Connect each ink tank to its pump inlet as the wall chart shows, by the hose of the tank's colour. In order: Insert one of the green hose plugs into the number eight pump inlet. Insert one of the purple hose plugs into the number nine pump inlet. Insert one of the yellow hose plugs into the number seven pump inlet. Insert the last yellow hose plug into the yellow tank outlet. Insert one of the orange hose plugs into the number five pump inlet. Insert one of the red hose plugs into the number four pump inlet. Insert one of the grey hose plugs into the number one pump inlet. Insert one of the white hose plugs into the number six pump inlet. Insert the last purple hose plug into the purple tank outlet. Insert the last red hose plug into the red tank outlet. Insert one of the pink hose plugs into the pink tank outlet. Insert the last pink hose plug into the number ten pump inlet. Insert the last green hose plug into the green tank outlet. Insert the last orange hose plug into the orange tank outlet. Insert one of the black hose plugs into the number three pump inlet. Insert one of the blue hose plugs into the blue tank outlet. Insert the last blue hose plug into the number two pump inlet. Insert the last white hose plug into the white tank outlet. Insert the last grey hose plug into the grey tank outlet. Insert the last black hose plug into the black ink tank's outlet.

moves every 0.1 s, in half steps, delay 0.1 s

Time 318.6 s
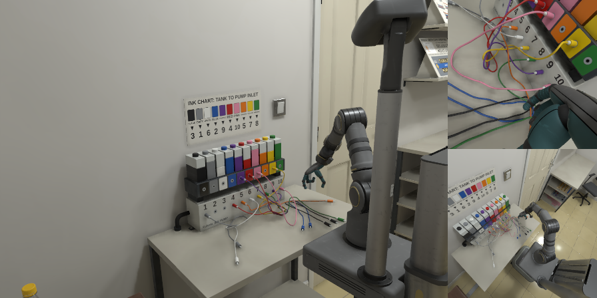C516 R592648601516597481408521534047t513499603i512580604m505537562e604560535

R552522446453422479500t500498501i500502501
R554526443448426482500
R557532440441430486500
R557538440437436489500
R553548441438444491500
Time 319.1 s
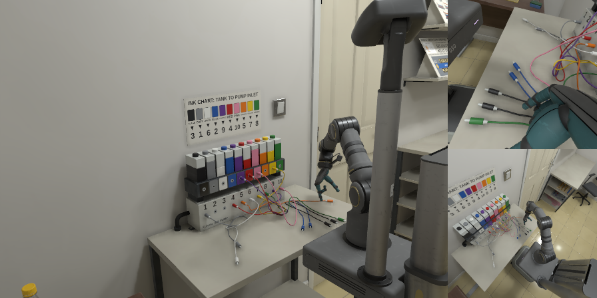C516 R606653588544583465412533467052t513496605i513582606m505537562e603570546

R545554448445454493500
R533560461458468496500
R520558474472480497500
R511540487485490498500
hold
